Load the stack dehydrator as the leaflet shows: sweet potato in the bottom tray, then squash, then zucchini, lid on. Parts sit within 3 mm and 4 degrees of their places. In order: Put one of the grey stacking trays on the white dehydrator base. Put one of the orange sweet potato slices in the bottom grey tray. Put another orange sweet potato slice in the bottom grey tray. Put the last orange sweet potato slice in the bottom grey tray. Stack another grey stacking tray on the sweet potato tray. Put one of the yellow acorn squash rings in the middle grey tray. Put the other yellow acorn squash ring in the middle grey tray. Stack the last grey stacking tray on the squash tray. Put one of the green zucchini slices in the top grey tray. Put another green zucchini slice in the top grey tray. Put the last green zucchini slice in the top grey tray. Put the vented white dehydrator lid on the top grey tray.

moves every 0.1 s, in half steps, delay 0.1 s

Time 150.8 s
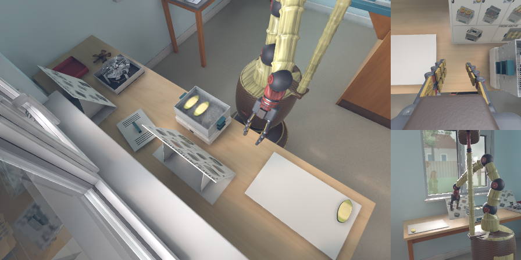C559 R542713361471590469423498564055e581595466

R603532420
R604532419
R604532419499496499500
R604532419
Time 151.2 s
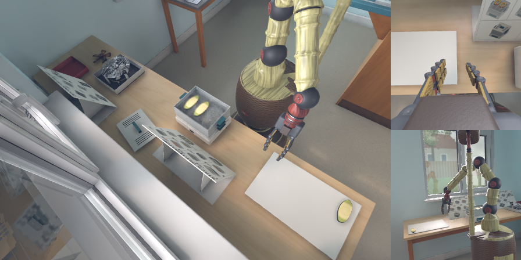C559 R565720341472590468423499563055e583598449

R604530419
R603530420
R603532420497496497500
R601532418
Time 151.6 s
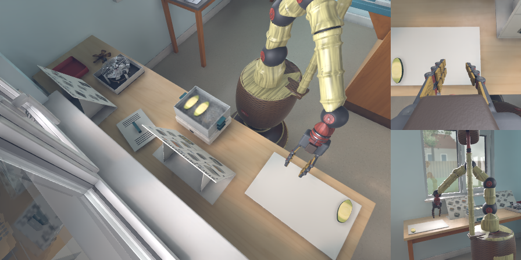C559 R586727324472590468422498563055e590605431

R603532417
R603530417
R604530419
R601530421499498499500
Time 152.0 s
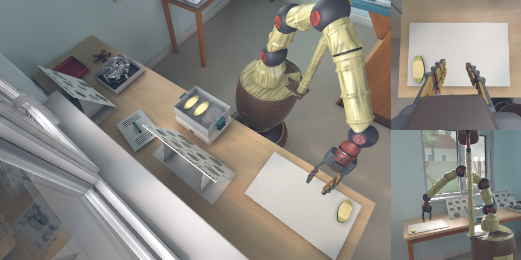C559 R607733307473591467421499562055e600614415

R597528425
R588528430
R571520445
R553514461
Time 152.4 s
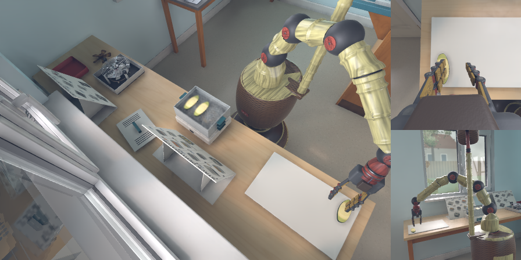C559 R626739291473591468421499562055e611627400

R527506482
R510500496
hold
hold
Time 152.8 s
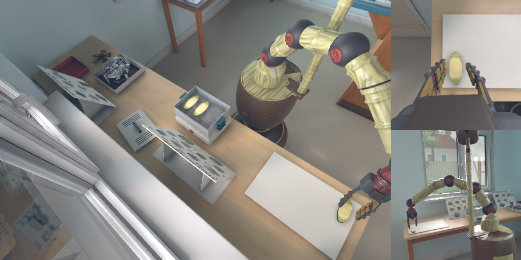C559 R633741286473591467421499561055e615633396

R501520501
R503540500
R501546501
R501530501
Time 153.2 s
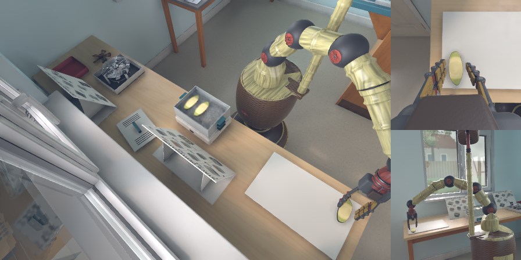C559 R634744286474591467421500561055e616635395

R501514504
hold
hold
R500498503500498500486
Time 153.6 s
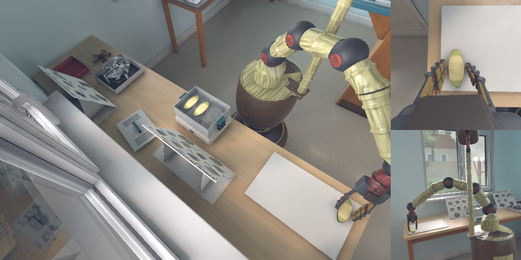C559 R634750285474591467421500561055e616637394

hold
R498498504500500500500
hold
hold
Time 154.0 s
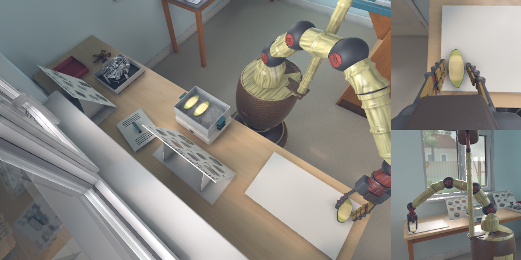C559 R634750285474591466421500561055e616637394

hold
hold
hold
hold
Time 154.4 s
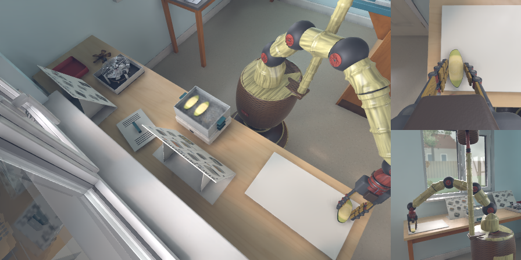C559 R634750285475591466421500561044e616636394

hold
R500472503
R495442507
R476408521
